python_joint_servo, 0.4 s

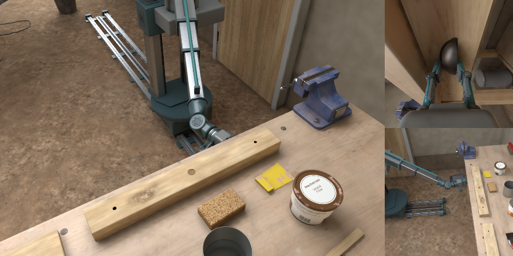R joints 24 72 150 223 113 -39 -28, 1001 -274 48, 98 20 0, -1 0 -100, 32. Torso joints 535. Camera 1508 -769 879, -62 35 -70, 50 87 -1
arm.servo_j([0.415, 1.262, 0.150, 0.223, 1.971, -0.680, -0.496])
arm.gripper.move(0.032)
torso.move(0.535)

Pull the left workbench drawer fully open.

arm.servo_j([0.468, 1.229, 0.111, 0.182, 1.970, -0.745, -0.514])
arm.gripper.move(0.000)
